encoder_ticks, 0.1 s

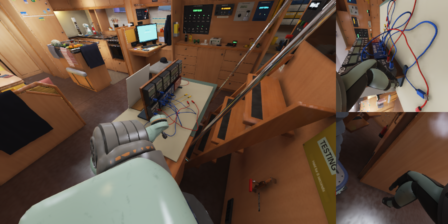R joints -27 31 -24 73 5 2 19, 132 -339 589, 0 0 -100, 99 17 0, 13, tips 13 22 105, 13 57 105, 6 37 62. L joints -24 15 26 135 13 -107 36, 166 546 938, -43 51 -74, -76 -65 0, 0, tips 12 -34 105, 14 -44 106, 6 -37 61. Torso joints 332. Base. Head 62 42. Camera 51 74 1468, 32 66 -68, 88 -47 -4
1742,2399,1770,2884,2102,2067,2260,13,13,22,105,13,57,105,6,37,62,1770,2215,2340,3580,2196,831,2454,0,12,-34,105,14,-44,106,6,-37,61,332,0,0,2048,2755,2525

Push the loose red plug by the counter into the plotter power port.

1742,2400,1770,2884,2102,2067,2260,13,13,21,105,13,57,106,6,37,62,1766,2216,2342,3580,2198,835,2453,0,13,-40,103,15,-40,104,6,-37,60,332,0,0,2048,2754,2525
